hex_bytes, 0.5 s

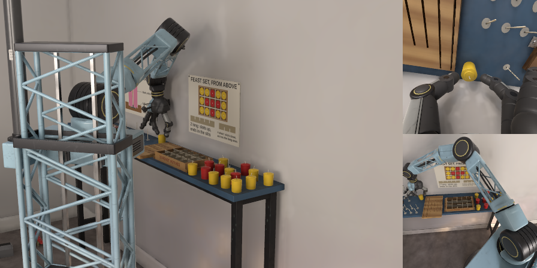R -195 548 2542, 8 99 10, -67 -2 74, 47, tips 0 -36 176, 30 122 159, 0 34 178, -30 125 157. Camera 609, 0 22 98, 100 0 0

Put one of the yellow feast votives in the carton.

80E7FC867800800800DC880084C7FF8008008008007AD800800800800
